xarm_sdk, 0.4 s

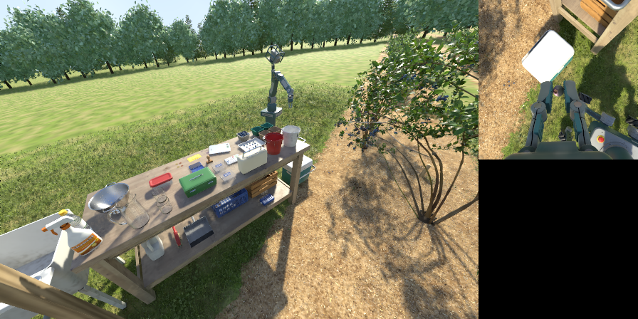R 468 -303 1044, 32 -47 -82, -88 -47 -8, 12. Base. Camera 1331 -2243 1751, -56 58 -58, 76 64 -9
arm.set_servo_cartesian([468.2, -302.8, 1043.9, -174.7, -34.5, -64.9])
arm.set_gripper_position(147)
base.move(0.0, 0.0, 0.0)

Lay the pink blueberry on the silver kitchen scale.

arm.set_servo_cartesian([468.3, -302.5, 1044.0, -174.8, -34.5, -64.9])
arm.set_gripper_position(132)
base.move(-35.7, -50.8, -1.8)
